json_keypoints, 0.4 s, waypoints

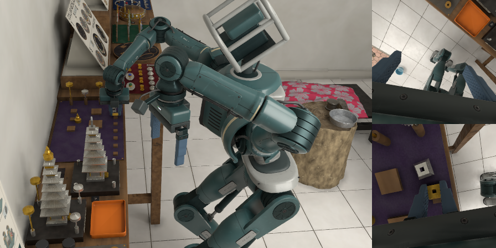R 452 -289 17, 0 -31 -95, -100 0 0, 21. L 323 383 337, 2 3 -100, 37 -93 -2, 110. Base. Camera 423 1172 923, -15 -82 -55, -99 14 6
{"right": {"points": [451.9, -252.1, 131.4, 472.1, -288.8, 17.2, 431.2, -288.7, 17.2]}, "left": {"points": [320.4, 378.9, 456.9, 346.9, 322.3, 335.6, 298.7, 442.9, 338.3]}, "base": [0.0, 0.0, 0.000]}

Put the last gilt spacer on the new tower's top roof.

{"right": {"points": [427.2, -225.3, 273.1, 465.2, -263.1, 165.3, 447.0, -271.3, 163.6]}, "base": [0.1, 0.1, 0.000]}
